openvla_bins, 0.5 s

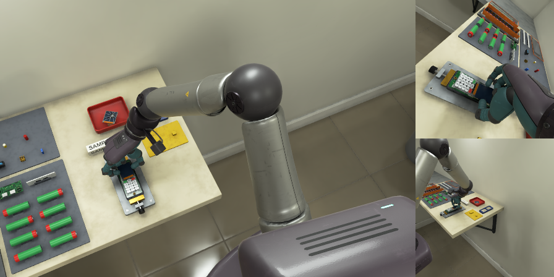R -220 88 1170, 4 59 81, -92 34 -20, 19, tips 16 23 107, 17 69 108, 7 45 63, -10 42 57, -22 42 52. Base. Camera 1089, 3 -50 -87

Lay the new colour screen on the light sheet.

125 128 130 128 128 128 46 128 127 128 127 130 128 128 127 130 128 127 131 128 127 131 128 128 128
